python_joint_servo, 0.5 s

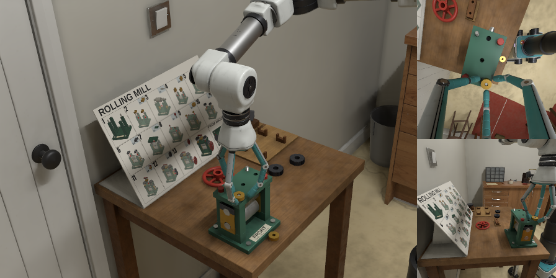R joints 86 10 -103 81 -92 75 107, 478 99 160, 0 0 -100, -82 58 0, 36, tips 0 -24 199, 21 12 199, -21 12 199. Torso joints 531. Base. Camera 198 1083 972, 28 -79 -54, -95 -30 -6
arm.servo_j([1.494, 0.172, -1.806, 1.418, -1.609, 1.314, 1.874])
arm.gripper.move(0.036)
arm.move_thumb(0.000, -0.024, 0.199)
arm.move_index(0.021, 0.012, 0.199)
arm.move_middle(-0.021, 0.012, 0.199)
torso.move(0.531)
base.move(0.000, 0.000, 0.000)

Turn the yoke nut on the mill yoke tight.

arm.servo_j([1.505, 0.169, -1.826, 1.420, -1.598, 1.296, 0.602])
arm.gripper.move(0.035)
arm.move_thumb(0.000, -0.024, 0.200)
arm.move_index(0.021, 0.013, 0.199)
torso.move(0.533)
